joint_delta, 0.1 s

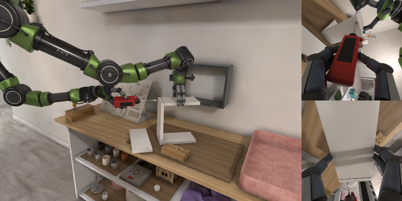R joints 38 55 52 39 -96 106, 660 -592 1022, 0 -2 -100, -73 -68 1, 93, tips 0 -54 145, 12 57 146, -12 56 147. L joints -48 20 76 113 -36 49, 489 -382 1020, 38 -87 -32, -27 -43 86, 34, tips 0 19 140, 12 -33 148, -12 -33 148. Torso joints 633. Base. Camera -199 -1005 1314, 79 53 -30, 56 -83 1

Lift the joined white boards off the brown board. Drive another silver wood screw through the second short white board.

R499498504500495501485t500541493i500464498m500464497 L500506493501498496485t500469482i500535489m500534489 B500500500
